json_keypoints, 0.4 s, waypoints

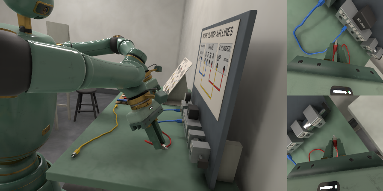R 614 -210 89, 47 -14 -87, -49 -86 -13, 14. L 620 16 114, 49 -1 -87, 38 -90 22, 14. Base. Camera 557 -655 368, 0 95 -30, 100 2 7
{"right": {"points": [557.1, -193.5, 193.2, 621.9, -195.4, 90.8, 605.4, -224.3, 86.4]}, "left": {"points": [561.0, 17.0, 218.8, 626.5, 1.4, 118.0, 613.7, 31.5, 110.6]}, "base": [0.0, 0.0, 0.000]}

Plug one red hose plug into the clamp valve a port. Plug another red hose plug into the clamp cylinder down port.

{"right": {"points": [589.6, -207.7, 183.1, 653.8, -194.9, 82.0, 649.3, -214.1, 78.7]}, "left": {"points": [605.2, -19.9, 194.6, 665.4, -57.2, 97.3, 664.6, -38.1, 91.5]}, "base": [-0.1, 0.0, 0.000]}
